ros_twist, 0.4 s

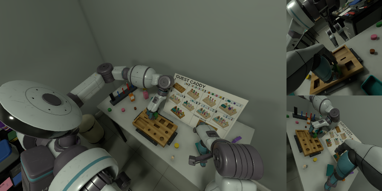R 493 -453 1035, 0 1 -100, 83 56 0, 119, tips 21 -14 152, 30 130 154, 6 130 155. L 587 -121 877, 0 1 -100, 100 1 0, 29, tips 22 -31 153, 34 -80 155, 9 -81 154. Camera 221 -454 1634, 45 50 -74, 63 -76 -13

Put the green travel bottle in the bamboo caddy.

right_twist: {linear: {x: 0.000, y: 0.000, z: 0.000}, angular: {x: 0.00, y: 0.00, z: 0.00}}
right_gripper: {position: 0.119}
right_thumb: {thumb_x: 0.000, thumb_y: 0.000, thumb_z: 0.000}
right_index: {index_x: 0.000, index_y: 0.000, index_z: 0.000}
right_middle: {middle_x: 0.000, middle_y: 0.000, middle_z: 0.000}
left_twist: {linear: {x: 0.000, y: 0.000, z: 0.016}, angular: {x: 0.00, y: 0.00, z: 0.00}}
left_gripper: {position: 0.042}
left_thumb: {thumb_x: -0.003, thumb_y: 0.048, thumb_z: 0.005}
left_index: {index_x: 0.003, index_y: -0.034, index_z: 0.003}
left_middle: {middle_x: 0.002, middle_y: -0.033, middle_z: 0.006}
